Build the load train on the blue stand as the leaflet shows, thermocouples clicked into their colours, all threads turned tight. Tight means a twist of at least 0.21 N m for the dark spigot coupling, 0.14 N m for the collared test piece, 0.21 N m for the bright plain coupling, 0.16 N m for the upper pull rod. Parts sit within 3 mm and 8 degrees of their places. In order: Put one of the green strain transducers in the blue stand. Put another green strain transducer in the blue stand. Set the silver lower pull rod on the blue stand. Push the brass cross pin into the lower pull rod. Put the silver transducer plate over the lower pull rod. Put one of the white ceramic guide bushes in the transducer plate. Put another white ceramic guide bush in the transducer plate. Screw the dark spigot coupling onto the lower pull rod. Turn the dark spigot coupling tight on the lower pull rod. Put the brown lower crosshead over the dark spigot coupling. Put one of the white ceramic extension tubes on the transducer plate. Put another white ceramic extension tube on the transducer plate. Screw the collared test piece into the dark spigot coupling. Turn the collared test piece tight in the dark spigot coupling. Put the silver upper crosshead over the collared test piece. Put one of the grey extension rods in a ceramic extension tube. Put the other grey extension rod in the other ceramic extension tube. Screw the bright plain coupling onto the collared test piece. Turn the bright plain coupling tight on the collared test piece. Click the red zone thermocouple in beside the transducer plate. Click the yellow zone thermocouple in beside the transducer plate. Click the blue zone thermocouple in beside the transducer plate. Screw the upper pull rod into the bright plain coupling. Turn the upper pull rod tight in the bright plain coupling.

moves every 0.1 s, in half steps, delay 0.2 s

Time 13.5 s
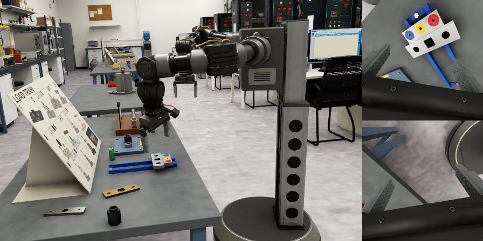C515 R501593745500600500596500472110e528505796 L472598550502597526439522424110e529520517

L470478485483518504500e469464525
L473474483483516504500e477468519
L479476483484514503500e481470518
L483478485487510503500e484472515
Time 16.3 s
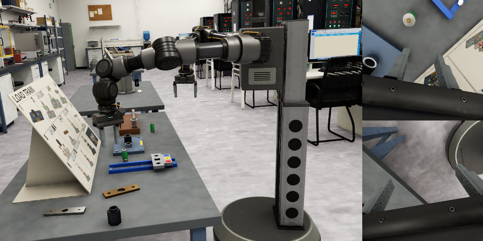C515 R501593745500600500596500472110e528504796 L425605569500600500420500439045e486518571

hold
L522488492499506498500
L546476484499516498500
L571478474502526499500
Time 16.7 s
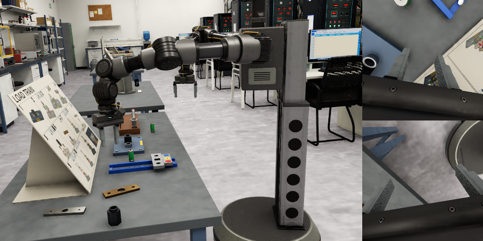C515 R501594745500600500596500472110e528504796 L425605570500600500420499439045e486518571

L586490470503532500500
L574508474502528499500
L550518483502520499500
L526516494
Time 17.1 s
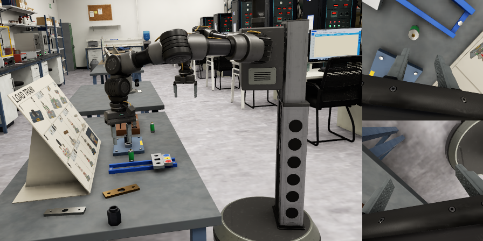C515 R501593745500600499596500472110e528504796 L440602564499600500410499456045e495512552

hold
hold
L502500499
hold
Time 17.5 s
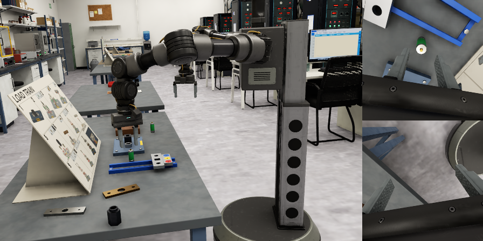C515 R501594745500600499596500472110e528504796 L445604563500600500408500461045e499512545

hold
L503506497
L509514495
L509524495
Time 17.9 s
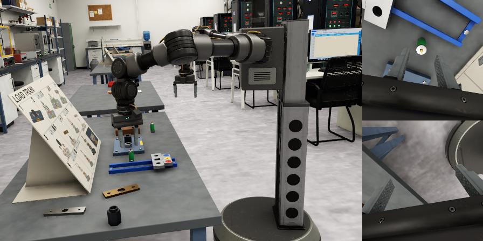C515 R501593745500600500596500472110e528504796 L445604562500600500408500461045e499512545

L503530497
L499532498
L498530501
L501520502
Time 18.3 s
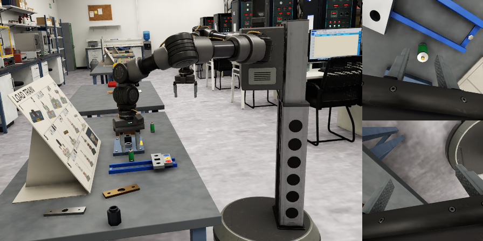C515 R501593745500600500596500472110e528504796 L446609562500600500408500461045e500515544

L501512502
L500506500
hold
hold
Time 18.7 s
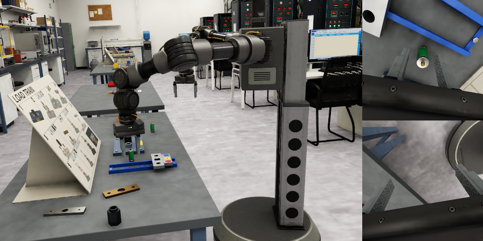C515 R501593745500600500596500472110e528504796 L446613562500600500408500461045e499518544

L500498500498500501460
L500498500498500501460
L500498500500500500460
L500500500500500500470
hold
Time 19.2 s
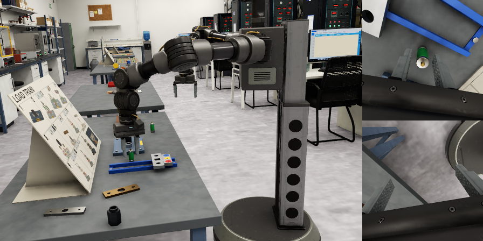C515 R501593745500600500596500472110e528504796 L446614562500600500408500461037e499518544

hold
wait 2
L501482502
L499462506500502500500
L494436525500504500500
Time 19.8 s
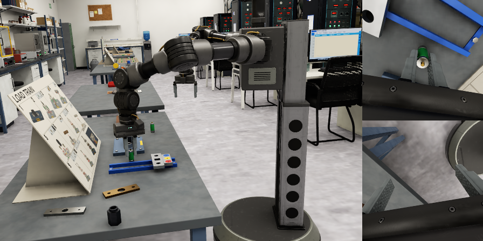C515 R501593745500600500596500472110e528504796 L446614562500600499408500461019e499518544

L491420546500504500500e491448520
L486408565500506500500e484444534
L484408572499508498500e483440542
L483412578500508497500e480436555
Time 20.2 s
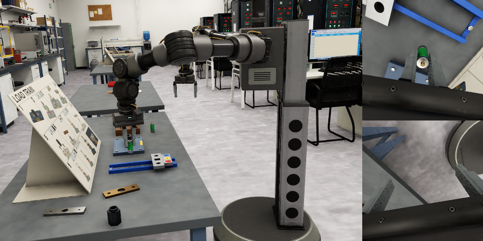C515 R501593745500600500596500472110e528504796 L445602566499600500407499463019e499511545

L483418581500508500500e479438560
L480424587500508500500e481438569
L481434592500510500500e480444578
L478448600500510500500
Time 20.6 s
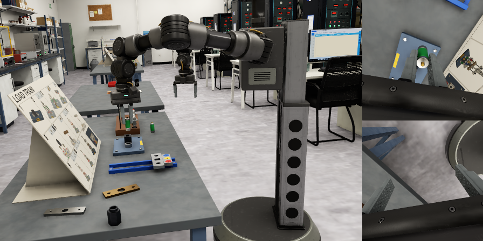C515 R501594745500600500596500472110e528504796 L442584582500600499405500468019e495498556

L477470603500510500500
L478512597500508500500
L481554585500508500500
L485588561500508500500
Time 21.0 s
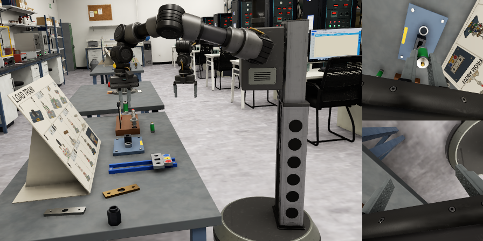C515 R501593745500600500596500472110e528504796 L437573603500600499403500475019e490490573

L490600539501508502500
L497594518501506502500
L498578507501504502500
L498558501500504500500
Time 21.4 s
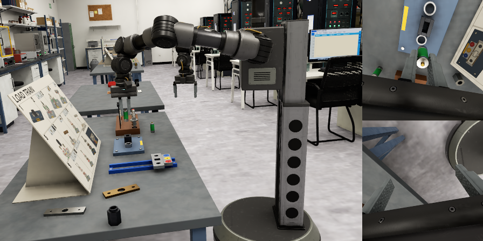C515 R501594745500600499596500472110e528504796 L434589617500600499402500481019e484501585

L500542500
L500522500
L502508499
hold
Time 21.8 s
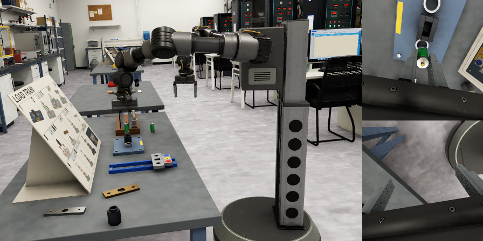C515 R501593745500600500596500472110e528504796 L434602618500600499401500483019e483509587

hold
hold
L502506499
L502512499500500503500
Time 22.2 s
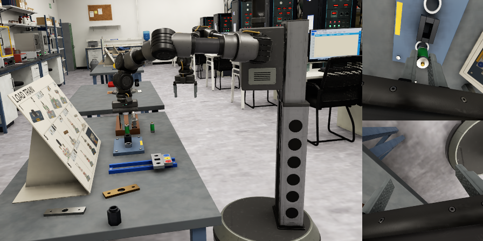C515 R501593745500600500596500472110e528504796 L434603618500600499401500483019e483510587

L502516499
L502516499
L502518499
L500520500
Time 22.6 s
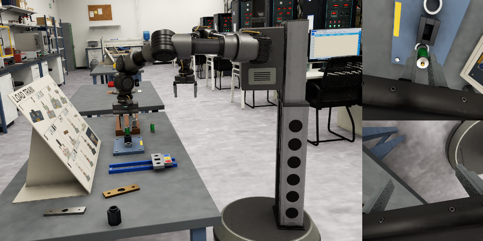C515 R501593745500600500596500472110e528504796 L434605617499600499401499483019e483511586

L500516500
L500512500
L500506500
hold
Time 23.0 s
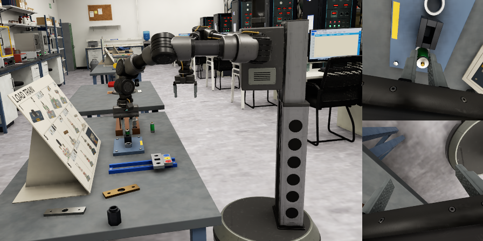C515 R501594745500600500596500472110e528504796 L434609617499600499401499483019e482514586

hold
R502514499501500502460e495494494 L500500500500500500513
R504528499501498502460e491494489
R504534499500498500460
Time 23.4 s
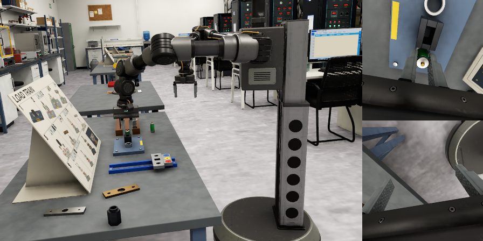C515 R501593745500600500596500472110e528504796 L434610617499600499401499483019e482515587

R502530499500500500460
R500520500500500500460
R500506500500500500466
hold
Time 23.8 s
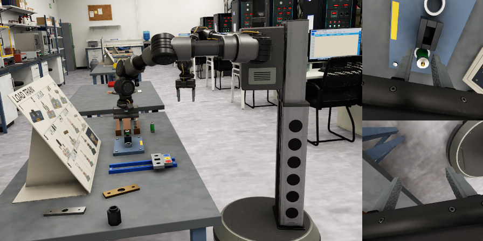C515 R502600745500600500596500473079e526505794 L434610617499600499401499483032e482515587

L502496499
L500476500
L502454499
L507444484500504500500
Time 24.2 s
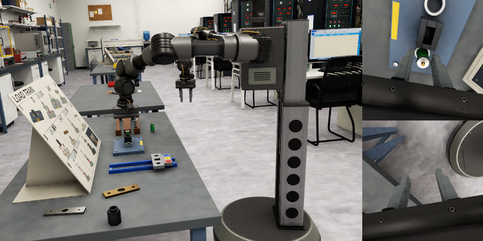C515 R502600745500600500596500473045e526506794 L434610617499600499401499483032e482515587

L516448462500510500540
L525458432502516499540
L533468407500522497540
L539476395499526498540e537464406
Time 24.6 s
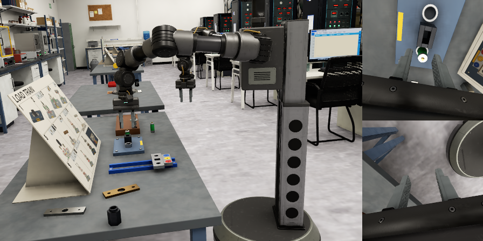C515 R502601745500600500596500473045e526506794 L436599612499600499401499488043e484508581

L541482395500530500530
L541484395502532499500
L540486393500534497500
L540490393499534498500e550502416
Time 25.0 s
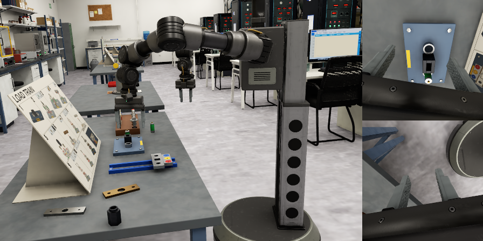C515 R502600745500600500596500473045e526506794 L444594591499600500400499508094e491501562

L540494393499532498500
L539496392500530500500
L540498393500530500500
L536504402500526500500
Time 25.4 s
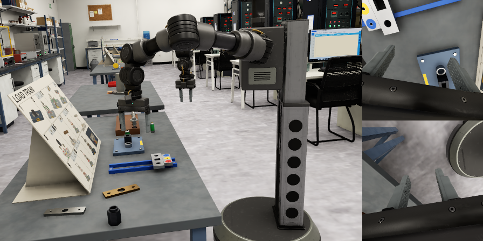C515 R502600745500600500596500473045e526506794 L452592568499600500405499531094e502500544

L532510412499522498500
L525518432499516498500
L516520453499510498500
L510514477500506500500e510520487
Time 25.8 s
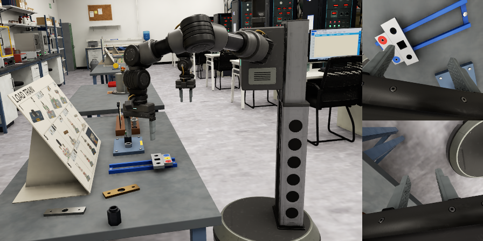C515 R502600745500600500596500473045e526506794 L459593549499600500412499548094e513502531

L504506492e505512493
Le502502499
hold
hold
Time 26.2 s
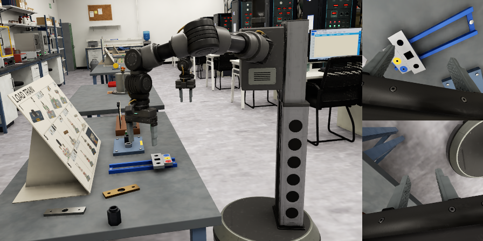C515 R502600745500600500596500473045e526506794 L461596544500600500414499551094e516505527

B500500503
B502500511
B504500524
B505500537
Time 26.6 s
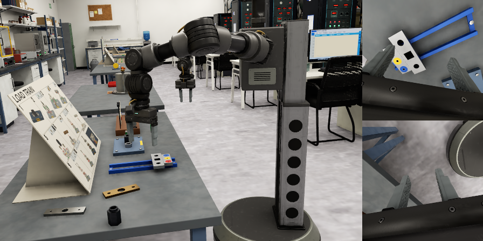C515 R501600745500600500596500473045e526506794 L461596543499600500414499550094e516504527

R499500496 L500502497 B506500548
L502500496 B508500558
R500498497 L503500497 B509501565
R499500498 L502500499500498500500 B510501571
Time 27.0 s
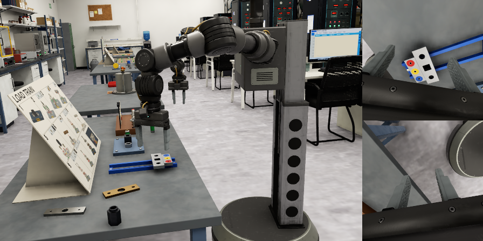C515 R489601732500600500599500485045e511506786 L474596527500600500408500540094e528504520

L502500499 B511501575
B511501577
B510501576
B510501572
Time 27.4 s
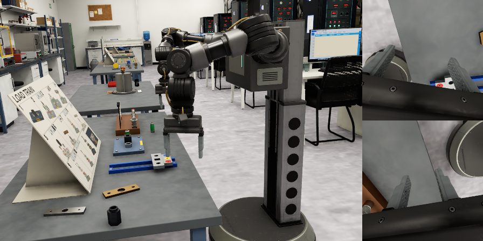C515 R474601709500600500600500504045e482506763 L498596505500600500402500521094e556504507

B510501567
B509501561
B507501552
L498498501 B506500543
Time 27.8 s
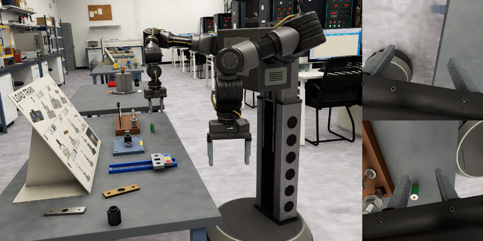C515 R461600676500600500596500528045e458506734 L535596485499600500400499496094e587504501

B504500531
R500500503 B502500518
L497498503
R499500506 L495498504500502500500
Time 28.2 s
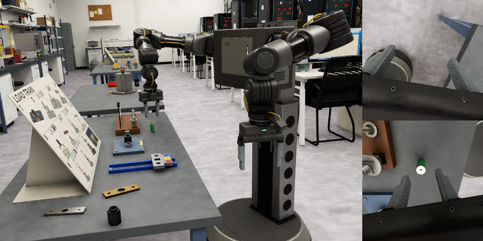C515 R458600660500600500592500539045e447506715 L553596478499600500401499485094e605504500

hold
L500500500
hold
hold
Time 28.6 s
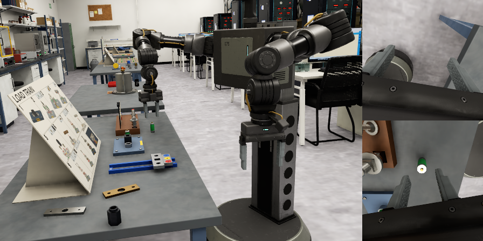C515 R458601660500600500592500540045e446506714 L553595478499600500401499485094e607504501

hold
R498510501
R497522503
R497526503
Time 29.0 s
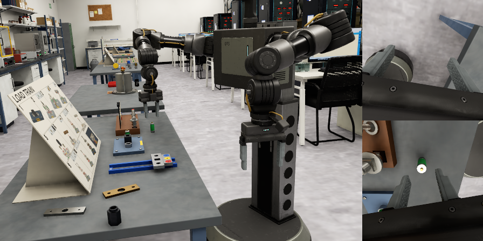C515 R458601660500600500592500540045e446506714 L553596478499600500401499485094e607504501

R497524503
R500528503
R500532500
R500532500
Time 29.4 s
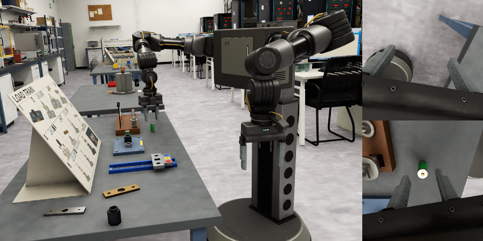C515 R458606661500600500592500540045e446510714 L553596478499600500401499485094e607504501

R500530500
R501522502
R501514502
hold
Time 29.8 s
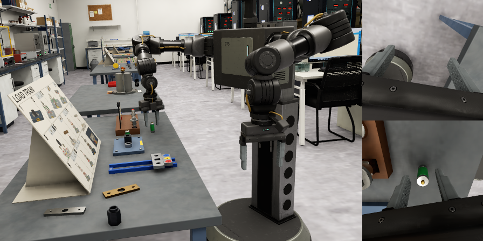C515 R458612661500600500592500540045e445514713 L553596478499600500401499485094e607504501

R500502500
hold
R500500500500500500460
R500500500500500500460
R500500500500500500460
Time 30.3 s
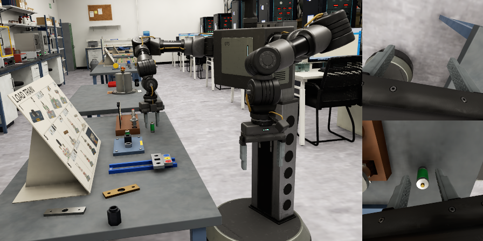C515 R458614661500600500592500540045e445516713 L553596478499600500401499485094e607504501

R500500500500500500463
hold
hold
hold
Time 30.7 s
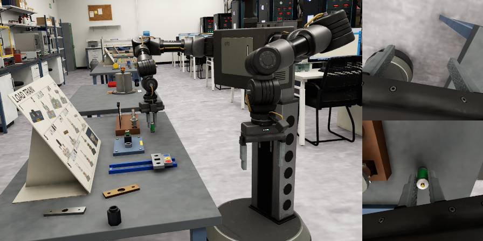C515 R458614661500600500592500540019e445516712 L553596478499600500401499485094e607504501

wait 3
R500482500
R498462494
R493440475500502500500
R488426456500504500500e503446469
R481418438500506500500e507440451
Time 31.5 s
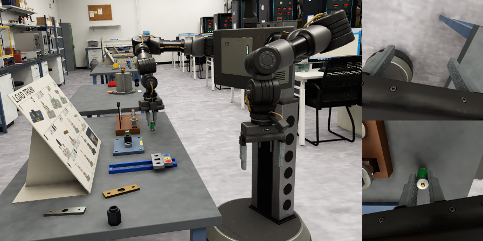C515 R457610660500600500592500540019e446514713 L553596478499600500401499485094e607504501

R478418428500508500500e511432443
R479422422500508500500e517426432
R477424421500508500500e520434432
R475428418500508500500e520450430
